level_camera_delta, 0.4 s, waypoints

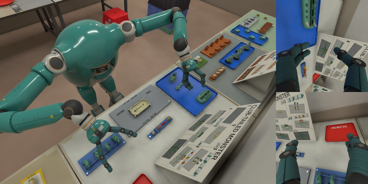R -46 604 186, 74 50 -45, -60 21 -77, 126, tips 0 -75 146, 12 74 147, -12 74 147. L 334 644 545, 42 64 -64, 51 -75 -41, 64, tips 0 41 145, 12 -40 146, -12 -40 146. Base. Camera 777, 2 79 61, 100 -3 0

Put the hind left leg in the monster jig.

R481543506514509515500t500500500i500500500m500500500 L500501500500500500501t500500500i500500500m500500500
